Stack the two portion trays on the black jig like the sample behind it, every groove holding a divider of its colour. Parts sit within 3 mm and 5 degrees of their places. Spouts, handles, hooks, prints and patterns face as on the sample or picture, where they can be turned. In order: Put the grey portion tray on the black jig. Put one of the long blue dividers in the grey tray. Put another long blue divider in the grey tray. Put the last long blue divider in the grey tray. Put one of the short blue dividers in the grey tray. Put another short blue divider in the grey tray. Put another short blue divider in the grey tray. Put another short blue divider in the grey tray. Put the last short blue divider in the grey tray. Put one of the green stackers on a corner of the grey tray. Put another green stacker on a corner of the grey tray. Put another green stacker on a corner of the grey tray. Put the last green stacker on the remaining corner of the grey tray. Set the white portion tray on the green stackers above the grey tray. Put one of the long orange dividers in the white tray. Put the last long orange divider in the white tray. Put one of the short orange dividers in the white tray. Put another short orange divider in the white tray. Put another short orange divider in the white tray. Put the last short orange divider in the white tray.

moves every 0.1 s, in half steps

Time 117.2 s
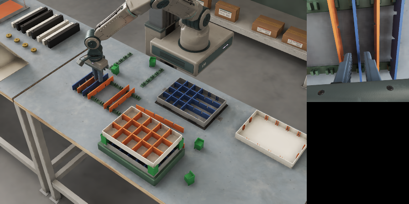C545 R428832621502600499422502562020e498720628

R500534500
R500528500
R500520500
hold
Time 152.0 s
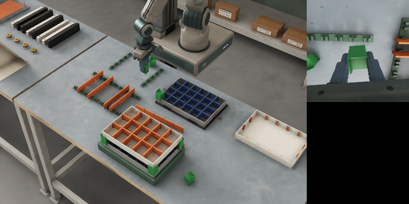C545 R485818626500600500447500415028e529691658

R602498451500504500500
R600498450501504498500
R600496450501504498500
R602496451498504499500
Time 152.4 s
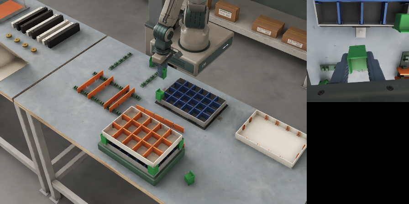C545 R507818617500600501445501417028e537690660

R604496452498504499500
R603496449
R601496449501504498500
R600496450501504498500
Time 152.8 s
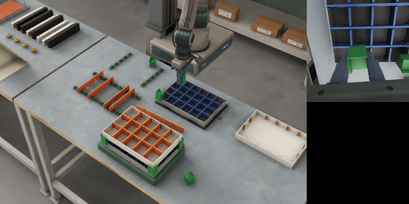C545 R528817607500600501443501418028e543690660

R602496451500504500500
R602496451498504499500
R602498451498504499500
R600496450499504497500
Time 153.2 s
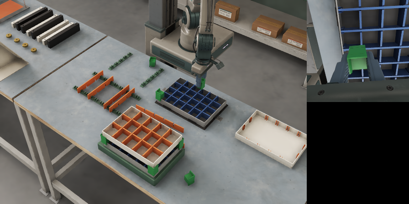C545 R549816597500600501441500420028e550691655

R600496450500504500500
R595496452500504500500
R587500457
R567512467499502497500
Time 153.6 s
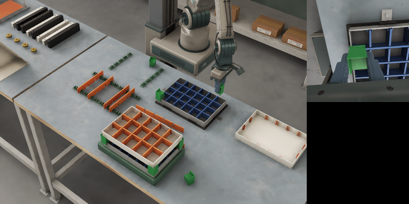C545 R569816588500600501439500421028e557694649

R545524478
R524526488500502500500
R509522496
R500514500
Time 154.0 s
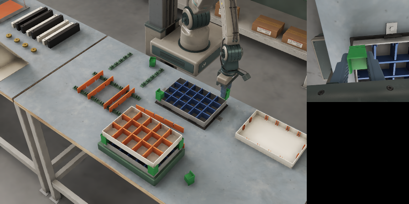C545 R573821586500600501438501422028e561697644

R497508501
hold
hold
hold
R499506502
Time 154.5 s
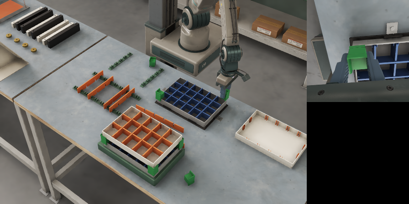C545 R573822586500600501438501422028e561697643

R498514504
R499516502
R500516500
R500514500
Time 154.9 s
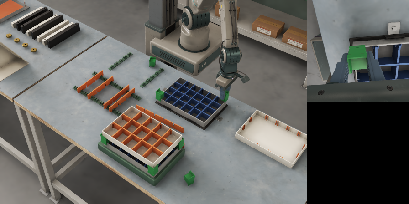C545 R573825587500600501438501422028e562698641

R500514500
R500512500
R502512501
R502510501
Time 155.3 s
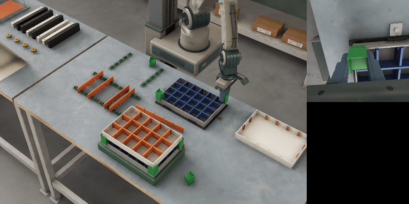C545 R573828587500600501438501422028e563699639

R502506501
hold
hold
R500502500500500500517
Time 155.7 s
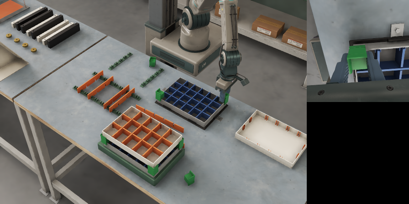C545 R573828587500600501438501422031e563700639

hold
hold
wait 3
R500492500
R500482500
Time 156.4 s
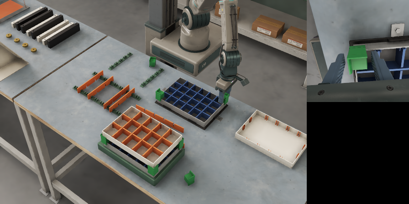C545 R573829587500600501438501422045e563700639

R500468500
R500456500
R500450500
R500450500
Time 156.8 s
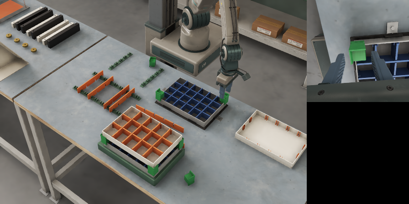C545 R573820587500600501438501422045e561696645

R500462500
R500476500
hold
hold
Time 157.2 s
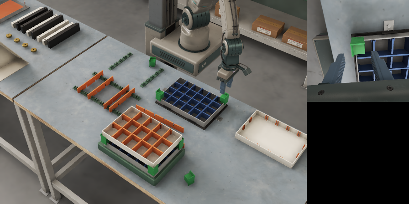C545 R573814587500600501438501422045e560694648

hold
B503500500
B512500501
R501500498 B526500502
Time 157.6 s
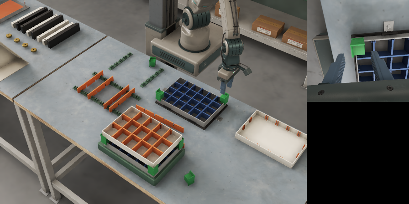C545 R574814586500600501438501422045e561694647

B540500503
B551500504
B559500504
B564500505
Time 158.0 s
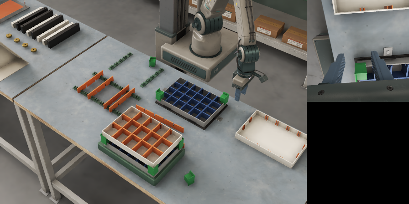C545 R590814574500600501438501421045e576694635

B566500505
R500500500 B564500505
B560500504
B553500504
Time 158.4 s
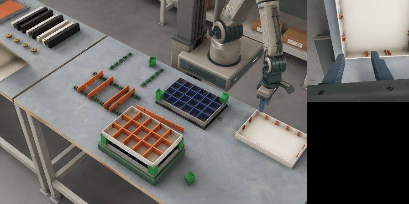C545 R612814557500600501439501420045e598694619

B543500503
B530500502
R496498503500500500500 B516500501
hold
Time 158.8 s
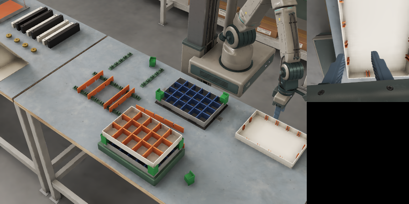C545 R624814549499600501440501420045e609694610

hold
R500500500
hold
hold
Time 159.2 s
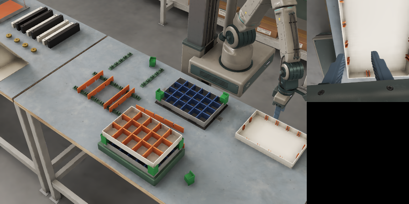C545 R624814549499600501440501420045e609695610

hold
R499490502 B500500500
R496480503
R483470511500504500500
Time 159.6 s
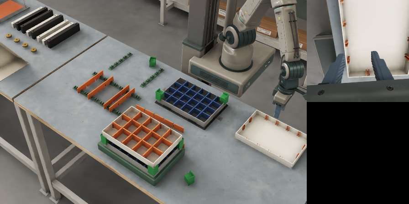C545 R624812549500600501440501420045e608694612

R464470522502508501500
R442482538503512499500
R422494550503516499500
R412502558503520499500
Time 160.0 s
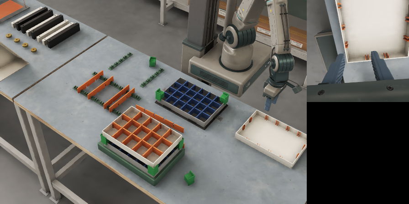C545 R615808555500600502435501424045e602690619

R407502562504522500500
R408502565504520500500
R408502565504520500500
R410504566504520500500
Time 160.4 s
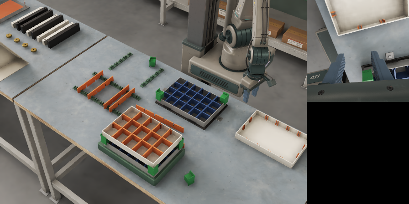C545 R596809567501600504425503434045e595688628

R410504566506522501500
R411504569505520503500
R411502571504520502500
R411502571504520502500
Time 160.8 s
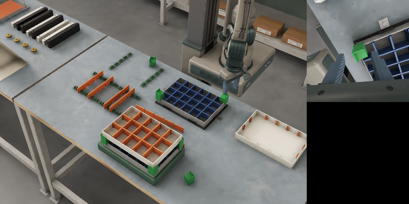C545 R574810582501600507415505448045e591687636

R411502571505522503500
R412504569505522503500
R415504573505520503500
R414502575505520503500
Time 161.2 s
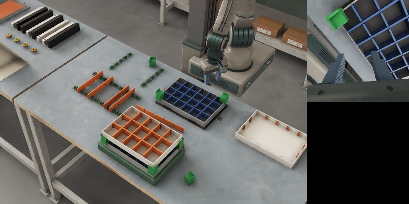C545 R556810597502600510408506462045e588687641

R414502575505520503500
R414502575505520503500
R416502576505520503500
R415502578505520503500
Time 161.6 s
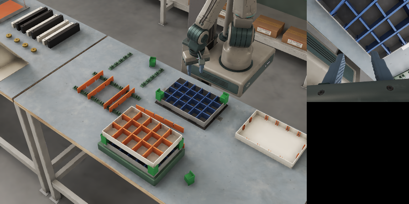C545 R538811612503599512403506476045e585687639

R417502578505522503500
R417502578504522505500
R418502581506520505500
R419502582507520504500
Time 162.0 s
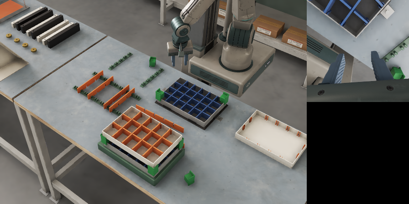C545 R521811629503599515400504491045e579689630

R421502583507520504500
R421502583505520503500
R425502585504520505500
R428506582504518505500
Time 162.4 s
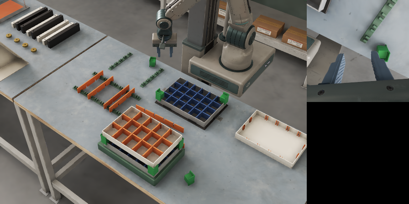C545 R505812646504598517400503506045e565694622

R435514574504518505500
R449532559505514503500
R464546540504510502500
R483546520
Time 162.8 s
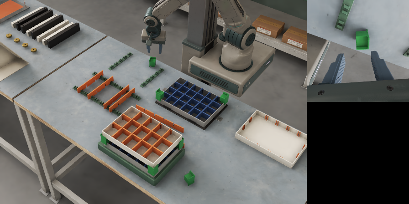C545 R494818658504598520401501516045e550701619

R494536508
R500522500
R501510498
R500504500
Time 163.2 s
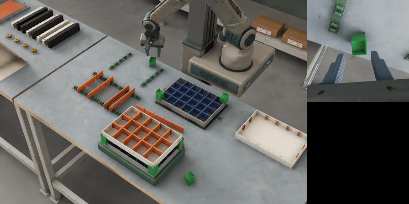C545 R493823659504598520401501517045e546703619

hold
R500500500
hold
hold
R498506499
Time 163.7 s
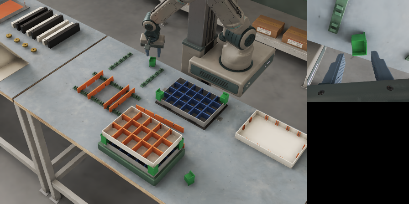C545 R493823659504598520401500517045e546703619

R495514497500502500500
R496524495
R497534496500502500500
R499538497
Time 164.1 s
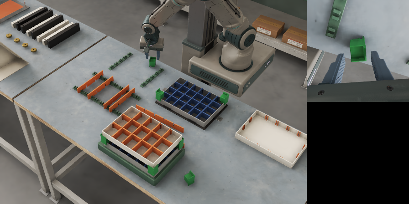C545 R492828658504598520402501518045e542706618

R498538499
R500530500
R500520500
R500510500
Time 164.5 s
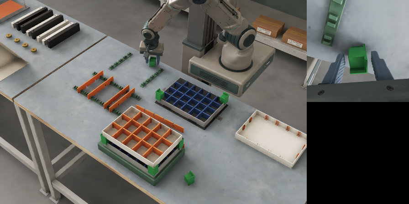C545 R492835658504598520402501518045e538709618

hold
hold
R500498500500500500460
R500498500500500500460
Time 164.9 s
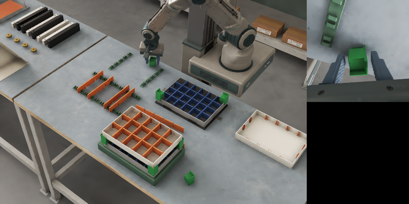C545 R492835658504598520402501518031e538709618

R500500500500500500469
hold
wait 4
R500490500
R501476498
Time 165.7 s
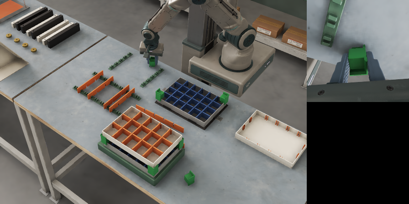C545 R492834658504598520402501518028e538709618

R505458494500502500500
R515448485500506500500
R531452466500514500500
R550466447500522500500
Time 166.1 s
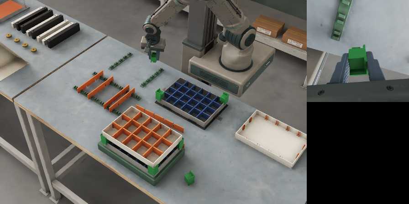C545 R494826656504598519402500521028e547704617

R565476430500528500500
R573480420500530500500
R577480416498532499500e581476474
R577480416498532499500e580478481
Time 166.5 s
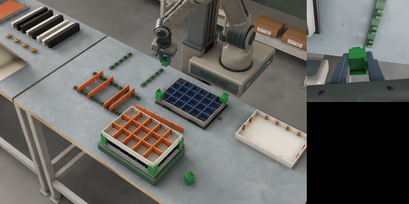C545 R508821642508598518408500540028e562698611

R574482421498530499500
R566486428501528498500
R551500445501522498500
R534514461501514498500
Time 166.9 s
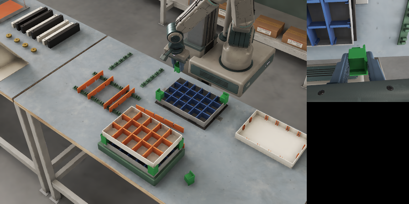C545 R524818625512598517420500559028e576695610

R517522480500508500500
R506522492
R501516498
R500508500
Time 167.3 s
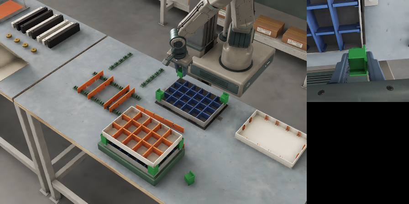C545 R526822623512598516422500562028e575697607

hold
hold
hold
R498504499
R496510498498498499500
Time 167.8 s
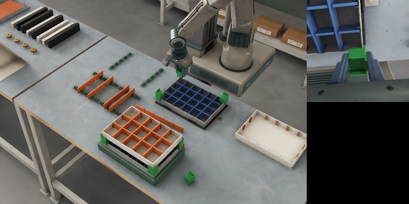C545 R526823623512598516422500562028e574697606

R496514498
R497514501
R500514500
R500514500
